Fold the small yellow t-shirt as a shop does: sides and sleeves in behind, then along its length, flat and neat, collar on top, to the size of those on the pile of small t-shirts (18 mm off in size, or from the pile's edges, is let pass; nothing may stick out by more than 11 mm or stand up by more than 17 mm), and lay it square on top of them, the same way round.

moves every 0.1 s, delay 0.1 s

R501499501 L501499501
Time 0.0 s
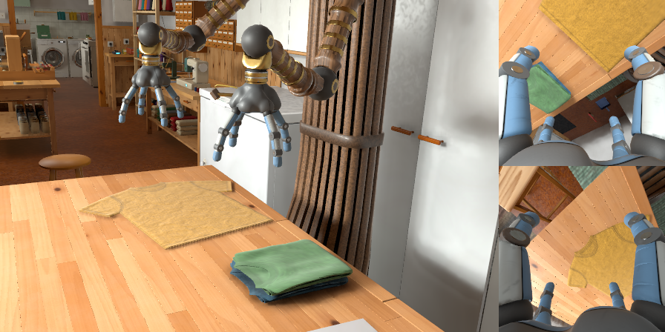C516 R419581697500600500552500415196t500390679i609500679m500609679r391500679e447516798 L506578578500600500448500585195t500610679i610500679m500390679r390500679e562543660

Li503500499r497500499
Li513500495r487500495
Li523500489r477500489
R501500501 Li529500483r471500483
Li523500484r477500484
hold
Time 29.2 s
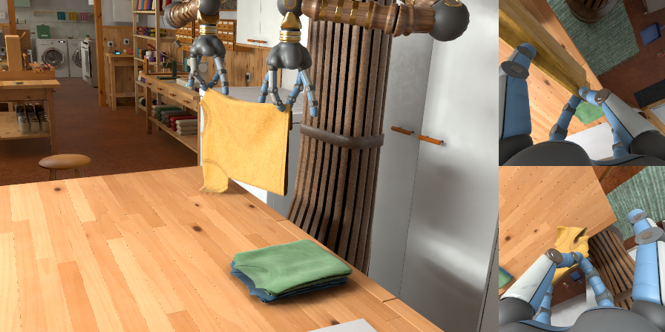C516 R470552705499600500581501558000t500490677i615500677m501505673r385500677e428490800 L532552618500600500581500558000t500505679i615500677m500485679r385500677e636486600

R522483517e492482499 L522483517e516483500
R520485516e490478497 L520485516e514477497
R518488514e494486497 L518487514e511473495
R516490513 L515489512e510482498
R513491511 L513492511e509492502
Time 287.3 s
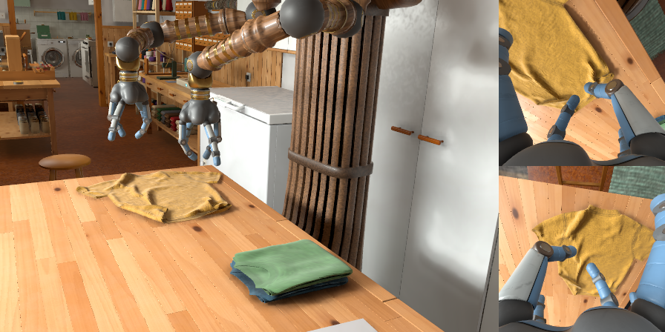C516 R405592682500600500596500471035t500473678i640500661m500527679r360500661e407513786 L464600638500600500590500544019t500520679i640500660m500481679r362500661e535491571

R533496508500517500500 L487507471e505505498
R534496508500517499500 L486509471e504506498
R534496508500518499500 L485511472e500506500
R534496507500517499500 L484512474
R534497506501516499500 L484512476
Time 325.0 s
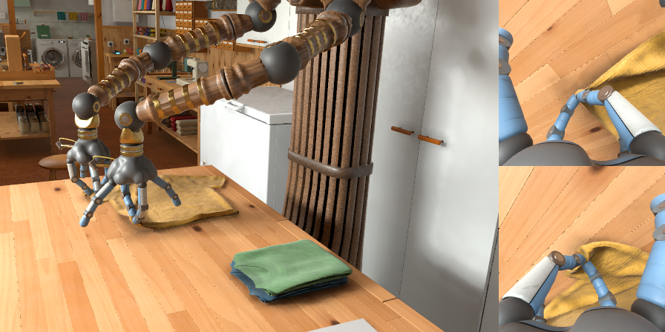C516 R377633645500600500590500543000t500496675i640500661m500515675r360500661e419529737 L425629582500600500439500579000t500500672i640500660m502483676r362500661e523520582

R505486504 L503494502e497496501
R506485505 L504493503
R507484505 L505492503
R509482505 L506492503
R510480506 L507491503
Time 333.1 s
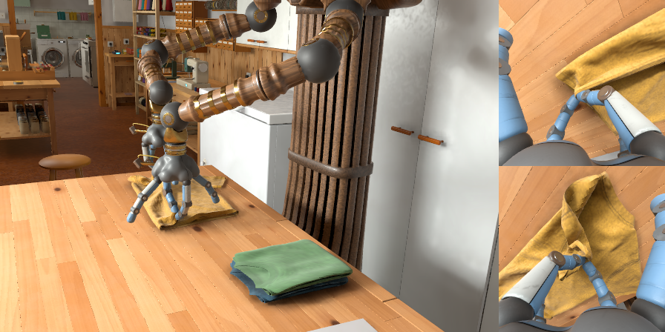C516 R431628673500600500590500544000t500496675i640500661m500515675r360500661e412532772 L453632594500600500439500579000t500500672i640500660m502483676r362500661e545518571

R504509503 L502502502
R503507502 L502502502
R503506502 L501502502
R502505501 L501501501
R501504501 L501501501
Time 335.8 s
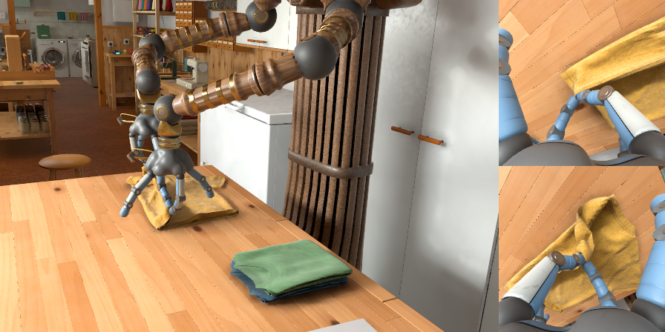C516 R419615666500600499590500544000t500496675i640500661m500515675r360500661e409524769 L447625592500600500439500579000t500500672i640500660m502483676r362500661e542514571

R483488492 L492493497
R482488492 L492494496
R482490492 L491494496
R483492492 L491495496
R483494491e500494487 L492496496
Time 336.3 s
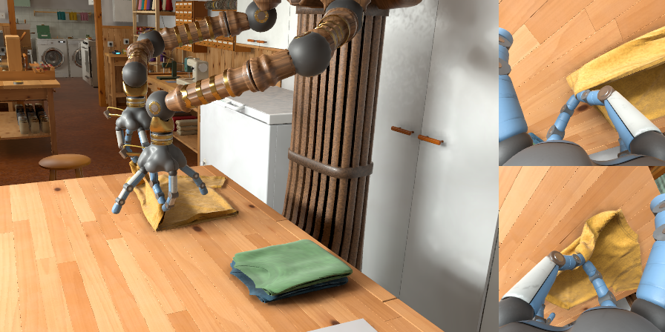C516 R410610662500600499590500544000t500496675i640500661m500515675r360500661e408520765 L442623590500600500439500579000t500500672i640500660m502483676r362500661e538514572

R483496492 L493497497
R484499493 L493499497
R485501493 L493500498
R485503492 L493500498
R484505493 L493501498
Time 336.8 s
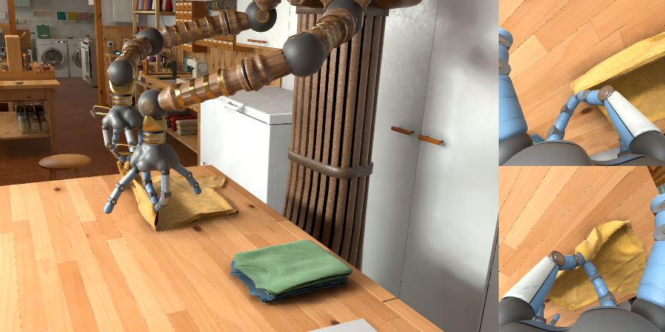C516 R400610657500600499590500544000t500496675i640500661m500515675r360500661e409519759 L438622588500600500439500579000t500500672i640500660m502483676r362500661e535515574

R485507493 L494502499e490501505
R486508493 L495502498
R486509494 L495502498
R487509494e504502484 L494502498
R487509494 L494502499
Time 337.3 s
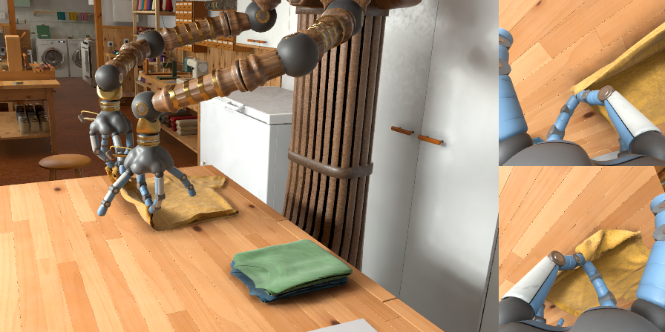C516 R392614652500600499590500544000t500496675i640500661m500515675r360500661e411521753 L434624586500600500439500579000t500500672i640500660m502483676r362500661e532515576

R487509494 L495503499
R488511494 L495504498
R488512494 L495503498
R489513494 L495503499
R490512496 L496503500
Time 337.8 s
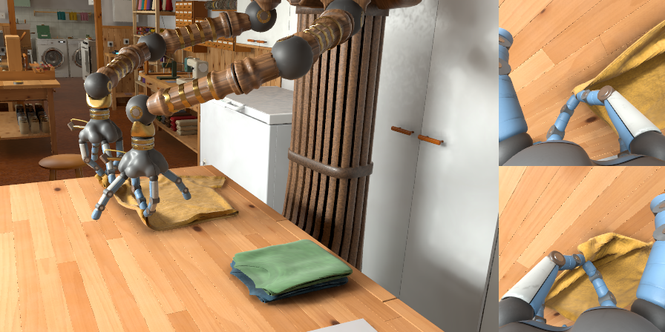C516 R384621648500600499590500544000t500496675i640500661m500515675r360500661e414524745 L431626584500600500439500579000t500500672i640500660m502483676r362500661e528517578

R492511497 L497503499
R493510497 L497502499
R494509498 L498502500
R496508498 L498502500
R497506499 L499502501
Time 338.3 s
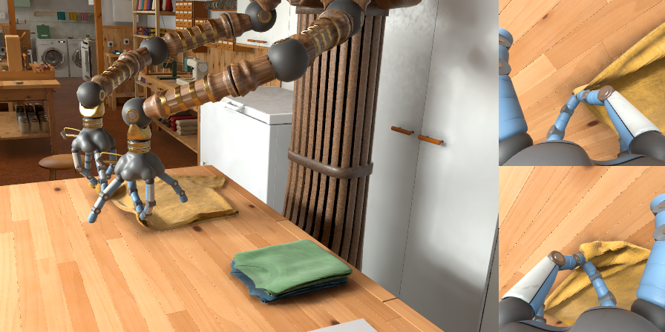C516 R380627646500600499590500544000t500496675i640500661m500515675r360500661e416527740 L429628584500600500439500579000t500500672i640500660m502483676r362500661e527519579

R498505499 L499501501
R498503500
R500501500
hold
hold
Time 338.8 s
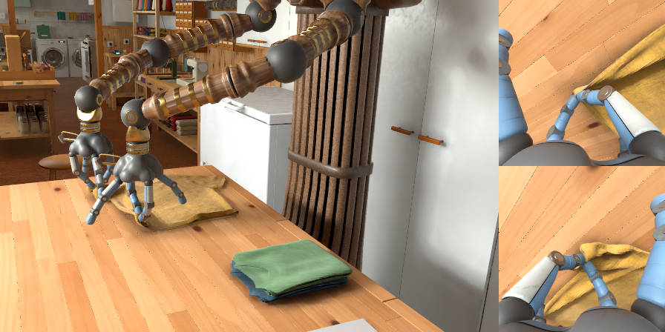C516 R379629645500600499590500544000t500496675i640500661m500515675r360500661e417528739 L428628583500600500439500579000t500500672i640500660m502483676r362500661e526519580

hold
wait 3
R500500501 L500500501
R499500501 L499500501
R498501500 L498501500
R497501500 L498501499
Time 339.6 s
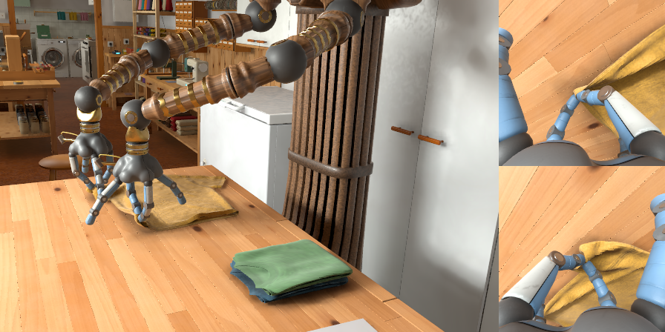C516 R378629645500600499590500544000t500496675i640500661m500515675r360500661e418528738 L428629583500600500439500579000t500500672i640500660m502483676r362500661e526519580

R497501499 L497502499
R496501499 L496502499
R496502499 L496502499
R496502498 L495501499
R495502498 L495501499
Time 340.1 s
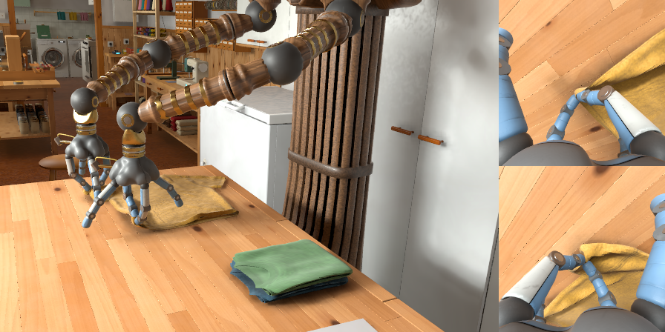C516 R375631643500600499590500544000t500496675i640500661m500515675r360500661e419529734 L425630582500600500439500579000t500500672i640500660m502483676r362500661e523521582

R495502499501500501500 L496502499
R496501499 L496502499
R496501498 L496502499e489502508
R496501499 L497502500
R498501500 L497501500
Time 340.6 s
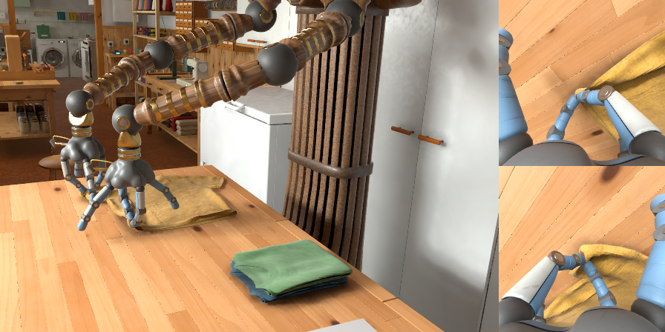C516 R372632641500600500590500544000t500496675i640500661m500515675r360500661e422529729 L423632581500600500439500579000t500500672i640500660m502483676r362500661e520521584

R498500501 L498501500
R500500500
hold
hold
hold
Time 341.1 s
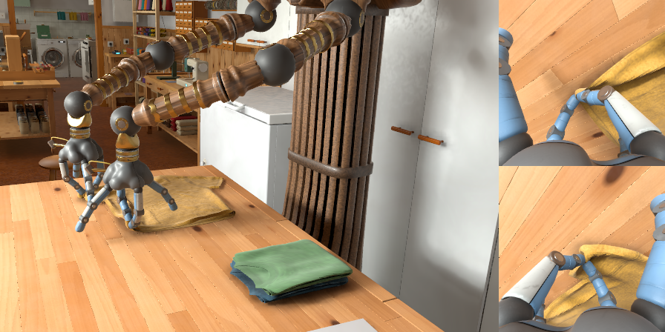C516 R372633641499600500590500544000t500496675i640500661m500515675r360500661e423529727 L422632580500600500439500579000t500500672i640500660m502483676r362500661e519522585

L500499501
R501498503
R502497503
R503497503
R504496503
R504495504 L501498501
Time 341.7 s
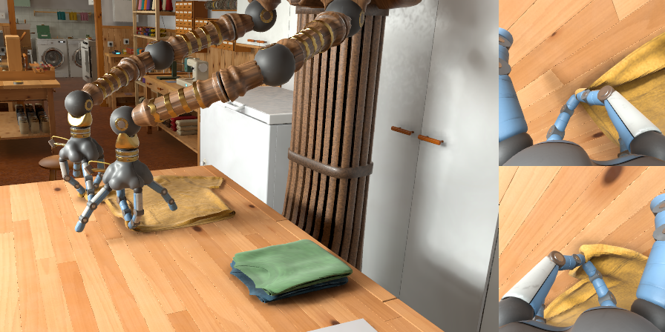C516 R372632641499600500590501544000t500496675i640500661m500515675r360500661e422529729 L422633580500600500439500579000t500500672i640500660m502483676r362500661e519522585

R505494505
R506494505500500499500e499496500 L502498501
R506493505 L502498502
R507493506 L502497501
R509494507
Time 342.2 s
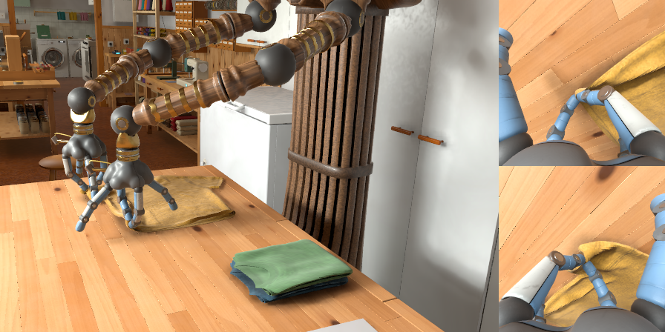C516 R374629643500600500590500544000t500496675i640500661m500515675r360500661e419527734 L422632580500600500439500579000t500500672i640500660m502483676r362500661e520522584

R510493507 L502497502
R510493508499500500500 L502497502
R511494507 L502497502
R512495508 L503497502
R513495508 L504496502
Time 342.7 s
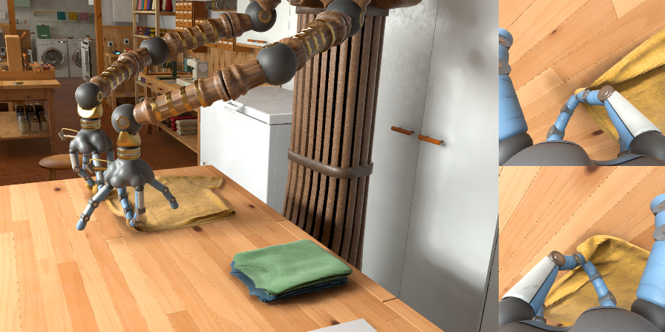C516 R380626646499600499590501544000t500496675i640500661m500515675r360500661e415526743 L423631581500600500439500579000t500500672i640500660m502483676r362500661e521521583

R513495509 L505496502
R513496509 L505496503
R513497509e498499506 L505496503
R514497508e498498505 L505496503
R514497508e498500505 L506497503
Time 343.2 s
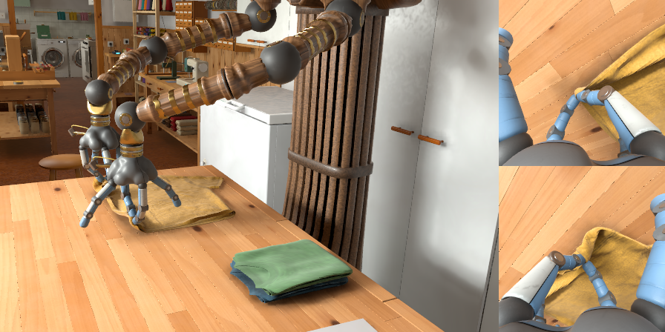C516 R387624651499600499590501544000t500496675i640500661m500515675r360500661e413525750 L425629582500600499439500579000t500500672i640500660m502483676r362500661e523520581

R514499509e499502505 L506497503
R514499509 L507496504
R515499508 L508496505
R515500509 L510497505
R514500509 L510497505
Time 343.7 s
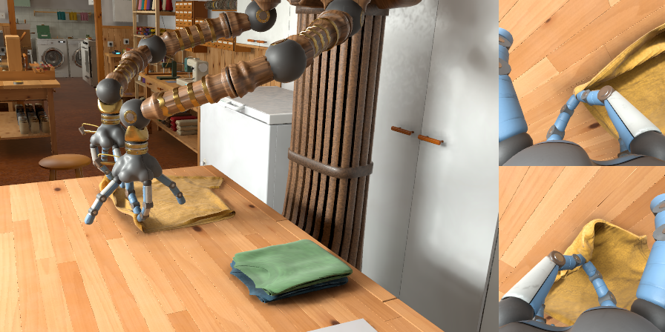C516 R394624655499600499590501544000t500496675i640500661m500515675r360500661e412526756 L429628583500600499439500579000t500500672i640500660m502483676r362500661e527519579

R515499509 L510497505e503498498
R515499509 L510497505e502498498
R514500509 L510498506e503499498
R514500508 L510498506
R514499508 L510498505
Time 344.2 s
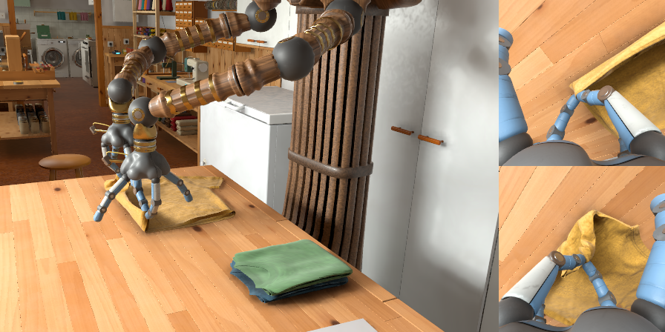C516 R402624659499600499590501544000t500496675i640500661m500515675r360500661e411527761 L434627586500600499439500579000t500500672i640500660m502483676r362500661e531517576

R514500508 L510499504
R515501508e500500503 L510500505
R515501508 L509501506
R513501508 L509501505
R511502507 L508501504
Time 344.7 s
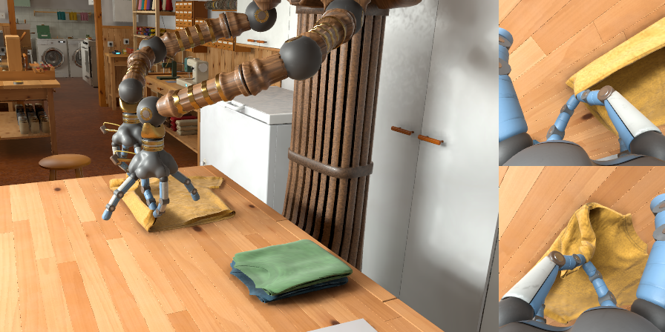C516 R410625663499600499590501544000t500496675i640500661m500515675r360500661e411527765 L439627588500600500439500579000t500500672i640500660m502483676r362500661e535517574

R510501506 L507500503
R509501505 L507501504
R509502504 L506501504
R507502504 L505500503
R506501504 L504500502
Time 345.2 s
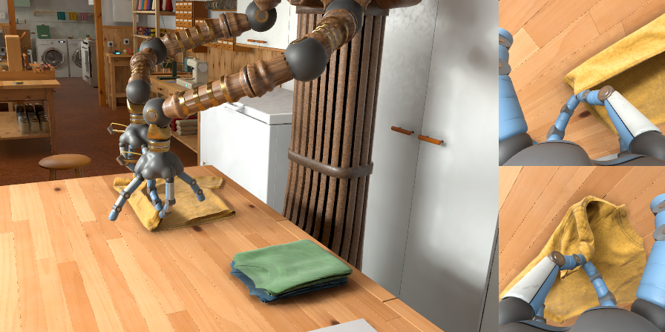C516 R414626665500600499590501544000t500496675i640500661m500515675r360500661e411529767 L442628589500600499439500579000t500500672i640500660m502483676r362500661e538517573

R505500503 L503500502
R503500502 L502500502
R501500502 L502500502
R501500502
hold
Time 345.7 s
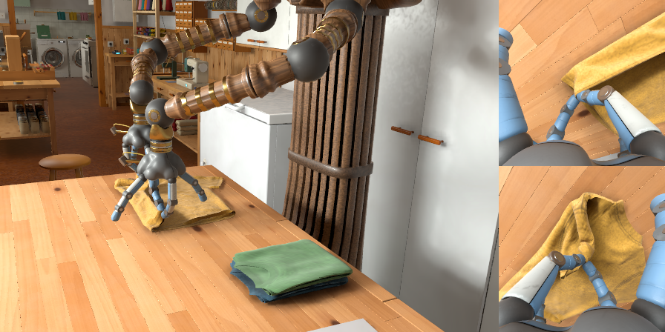C516 R416626666500600500590500544000t500496675i640500661m500515675r360500661e411529768 L443628590500600500439500579000t500500672i640500660m502483676r362500661e539518573

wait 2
L501499501
R502500501
R503501501 L503500502
R505502502 L504501502e497501501
R506503502 L505502503e497501501
R507503502 L505502503e498501501
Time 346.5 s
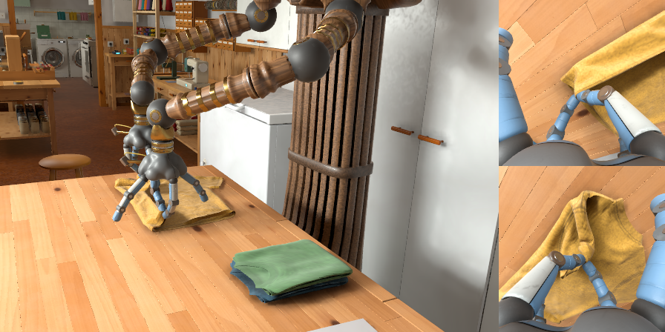C516 R417627667500600500590500544000t500496675i640500661m500515675r360500661e411530768 L444629590500600500439500579000t500500672i640500660m502483676r362500661e539517573

R507503502 L506503504
R507504502 L506503504
R507504502 L506502504
R508504502 L506502503
R508504502 L506503503
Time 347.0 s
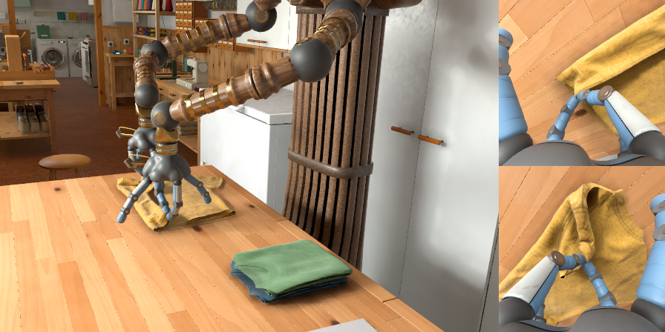C516 R421629667500600500590500544000t500496675i640500661m500515675r360500661e412532768 L447631592500600499439500579000t500500672i640500660m502483676r362500661e541518572

R507504502 L506503503
R507504502 L506503503
R507505502 L505503504
R507505502e501502495 L505503504
R507504503e500500496 L505503503
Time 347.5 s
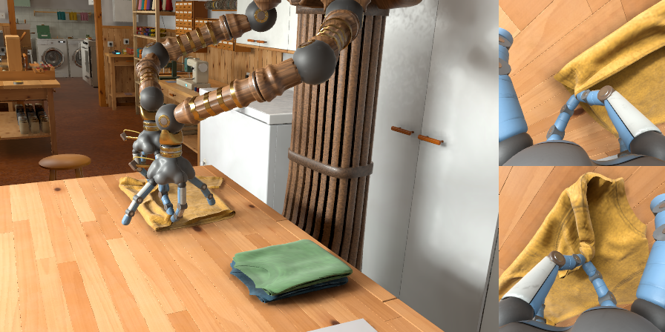C516 R424632668500600500590500544000t500496675i640500661m500515675r360500661e412533768 L450633593500600500439500579000t500500672i640500660m502483676r362500661e543519572

R506503502e501502497 L505503503
R505502502 L504502503
R503501502 L503501502
R501501501
L501500501
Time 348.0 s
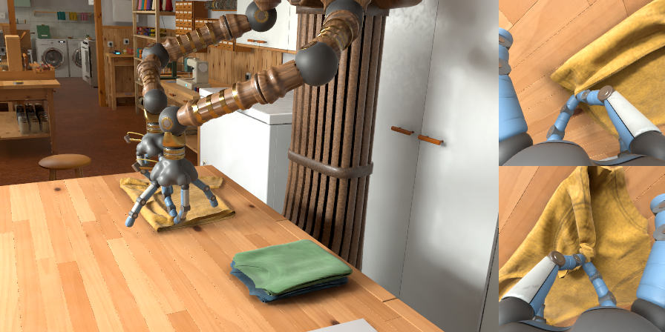C516 R426633668500600500590500544000t500496675i640500661m500515675r360500661e413534768 L452634594500600500439500579000t500500672i640500660m502483676r362500661e544520572

R501500501
hold
hold
Rt500497499m500510504
Rt500492500m500506500
Rm500506500
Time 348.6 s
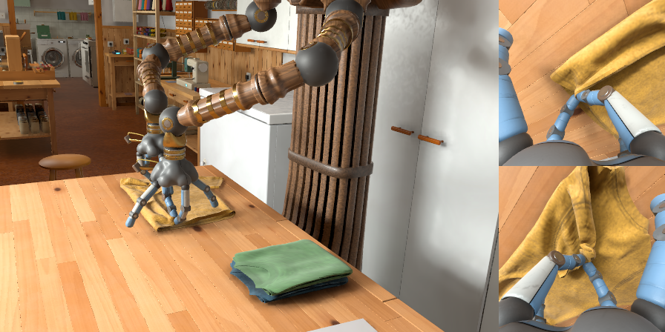C516 R427634668500600500590500544007t500494673i640500661m500520676r360500661e413534768 L452634594500600500439500579000t500500672i640500660m502483676r362500661e544520572

Rt500489502m500506500
Rt500487504m500506500
Rt500486504m500507500
Rt500490503m500507500
Rm500508501
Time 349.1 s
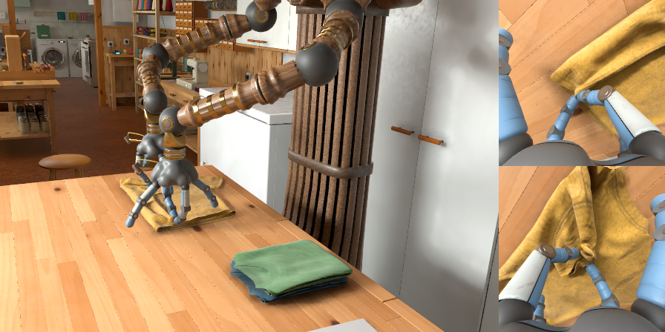C516 R427634668500600500590500544034t500475679i640500661m500528675r360500661e413534768 L452634594500600500439500579000t500500672i640500660m502483676r362500661e544520572

Rm500509502
Rt500499500m500510502
Rm500510502
Rm500510501
Rm500510501 Lt500512506m498493504
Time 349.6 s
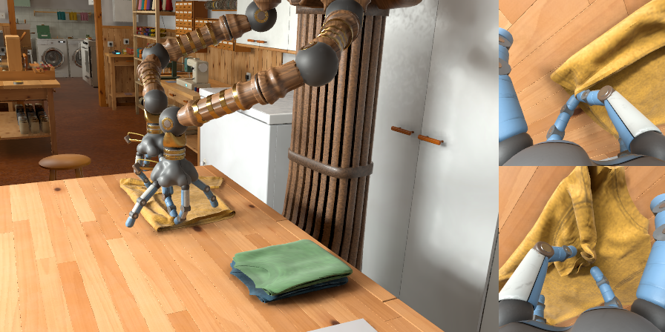C516 R427634668500600500590500544050t500473679i640500661m500542678r360500661e413534768 L452634594500600500439500579000t500500672i640500660m502483676r362500661e544520572

Rm500510501 Lt500514506
Rm500510501 Lt500515506
Rm500510501 Lt500509503m500496501
Rm500509500
hold
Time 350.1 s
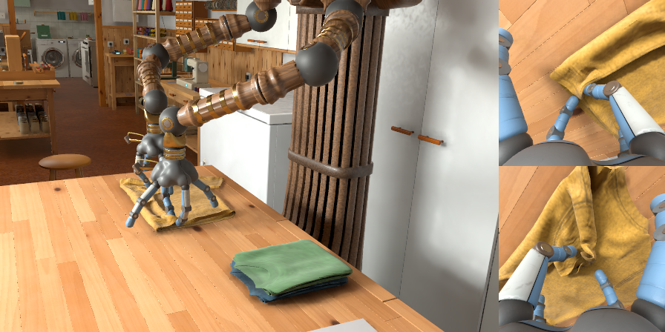C516 R427634668500600500590500544064t500473679i640500661m500556679r360500661e413534768 L452634594500600500439500579021t500516679i640500660m500476679r362500661e544520572

hold
hold
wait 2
Rm500514501
hold
Rm500514501
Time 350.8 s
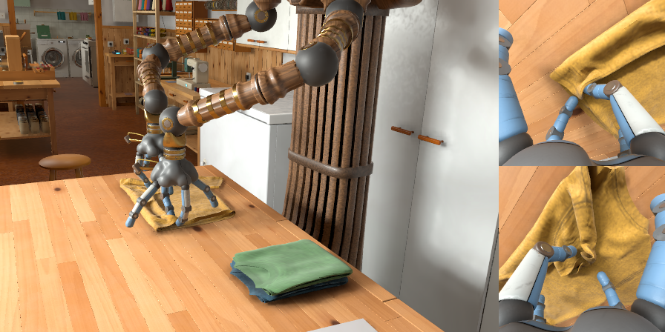C516 R427634668500600500590500544077t500473679i640500661m500569680r360500661e413534768 L452634594500600500439500579022t500517679i640500660m500475679r362500661e544520572

Rm500514500
Rm500514499
Rm500514499
Rm500514498
Rm500514497
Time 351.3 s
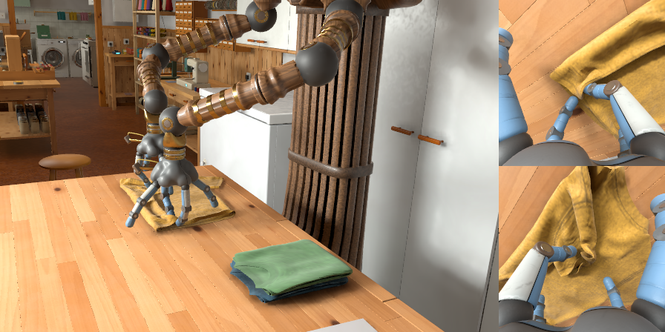C516 R427634668500600500590500544097t500473679i640500661m500589679r360500661e413534768 L452634594500600500439500579022t500517679i640500660m500475679r362500661e544520572

Rm500514497
Rm500513497
Rm500510498
Rm500508498
Rm500506499
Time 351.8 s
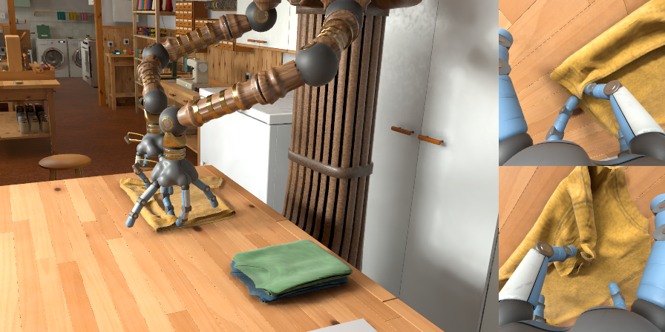C516 R427634668500600500590500544115t500473679i640500661m500607675r360500661e413534768 L452634594500600500439500579022t500517679i640500660m500475679r362500661e544520572

Rm500505499 L501499502
R501500502m500504499
R502500504m500504499 L502499502
R503500505m500504499
R505499506m500504500 L503499502
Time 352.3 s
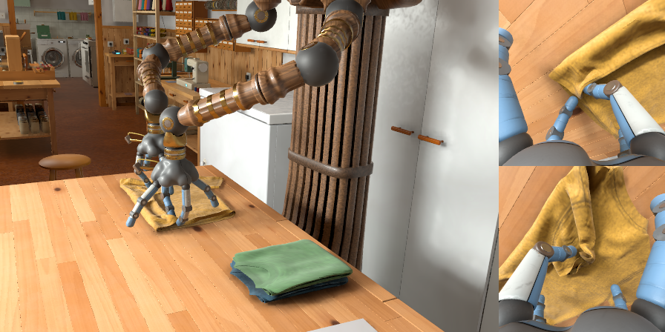C516 R427634669500600500590500544121t500473679i640500661m500613674r360500661e413534769 L452634594500600500439500579022t500517679i640500660m500475679r362500661e545520572

R506499506m500504500 L503499503
R506500507m500504499 L504499504
R506500507m500505498 L505499504
R506500508m500505498 L505499504
R507499508 L505498504e499498500
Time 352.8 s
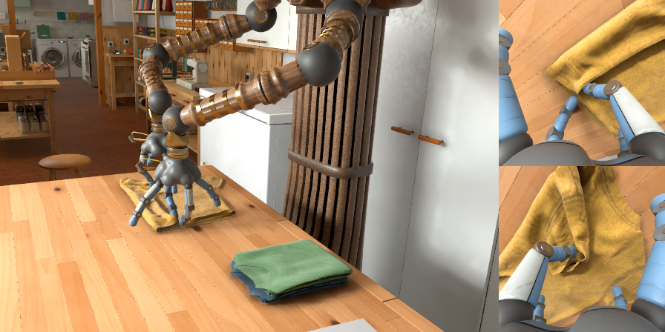C516 R430634672500600499590501544128t500473679i640500661m500620672r360500661e413535772 L454634595500600500439500579022t500517679i640500660m500475679r362500661e546520571

R507499508m500503499 L506498505e498498500
R508500508501500500500m500503499 L506498505
R508500509m500503499 L506496504
R508500508 L506493503
R508500508 L507490503
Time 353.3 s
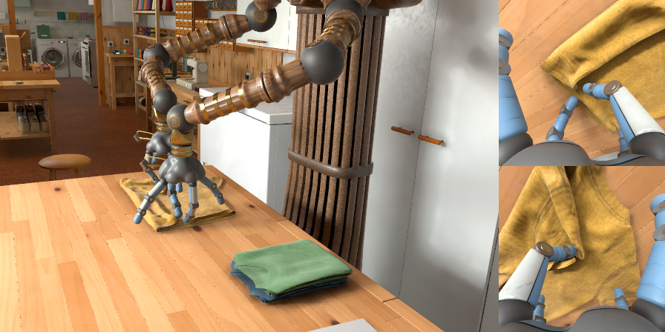C516 R434634676500600500590500544133t500473679i640500661m500625671r360500661e413535774 L457632597500600499439500579022t500517679i640500660m500475679r362500661e548518570

R509499509 L508486503
R509499509 L508483503
R509500508 L508481504e504488496
R509500508 L508481503e504486496
R509500508 L508482503
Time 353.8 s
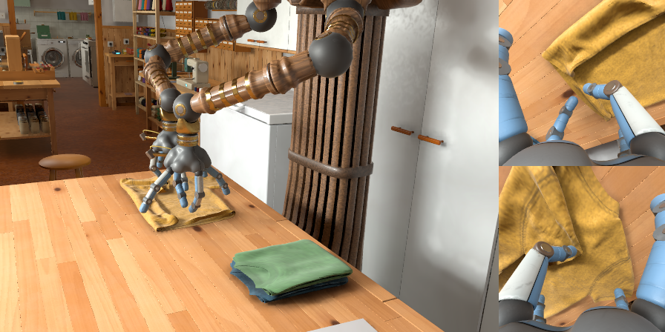C516 R439634681500600500590500544133t500473679i640500661m500625671r360500661e413536778 L461622599500600499439500579022t500517679i640500660m500475679r362500661e552512568

R509500509 L508483505
R510500509 L509484505
R509500507 L511484505
R508500506 L511484506
R508499506 L511484506e506489497
